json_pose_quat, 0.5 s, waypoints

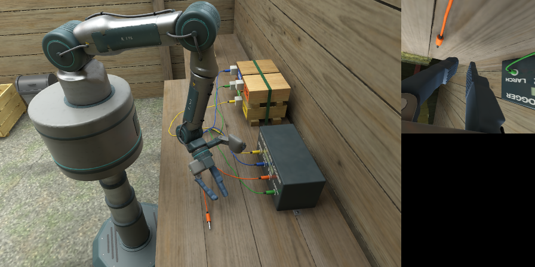R 398 -365 70, 23 -79 -56, 97 18 14, 22. Camera 191 -873 810, 20 74 -65, 95 -30 -4
{"arm": {"position": [0.398, -0.365, 0.070], "rotation": [0.396, 0.589, 0.659, -0.249], "gripper": 0.022}}

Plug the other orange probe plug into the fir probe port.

{"arm": {"position": [0.346, -0.377, 0.064], "rotation": [0.334, 0.711, 0.527, -0.325]}}
